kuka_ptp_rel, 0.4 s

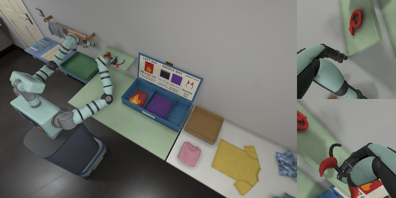R joints 79 38 -27 81 69 -106 70, 669 -162 383, 26 0 -97, 97 0 26, 4, tips 13 32 104, 17 49 104, 4 49 104. L joints 88 26 -15 54 65 -97 -8, 718 165 396, 42 35 -84, -64 77 0, 81, tips 12 10 103, 18 -85 105, 3 -90 105. Torso joints 262. Base. Camera -82 -944 1385, 48 28 -83, 51 -86 1

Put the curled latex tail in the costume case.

R: PTP_REL {A1 -0.03, A2 0.05, A3 0.02, A4 0.01, A5 0.02, A6 0.03, A7 -0.05}
R: GRIP(0.0)
L: PTP_REL {A1 0.02, A2 -0.04, A3 -0.03, A4 0.00, A5 -0.03, A6 0.00, A7 0.05}
L: GRIP(80.5)
SET_base({forward 0.1, left -78.6, turn_left 0.13})
